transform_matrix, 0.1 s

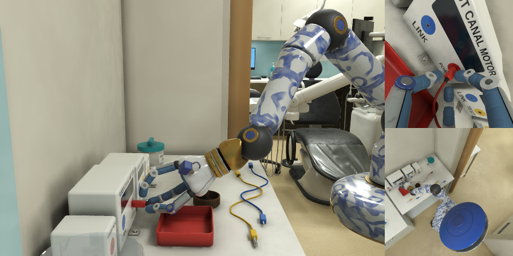R 638 345 953, 84 18 -51, 43 -79 43, 25, tips 0 -21 147, 17 10 146, -18 10 147. Base. Camera 384 1070 1269, 21 -96 -20, -98 -22 0
matrix: 0.322 0.431 0.843 0.638 0.581 -0.793 0.184 0.345 0.748 0.431 -0.505 0.953; gripper: 0.025; thumb: 0.000 -0.021 0.147; index: 0.017 0.010 0.146; middle: -0.018 0.010 0.147
base: 0.000 0.000 0.000

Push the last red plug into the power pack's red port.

matrix: 0.322 0.431 0.843 0.637 0.581 -0.793 0.184 0.344 0.748 0.431 -0.506 0.956; gripper: 0.026; index: 0.019 0.011 0.146; middle: -0.018 0.010 0.146
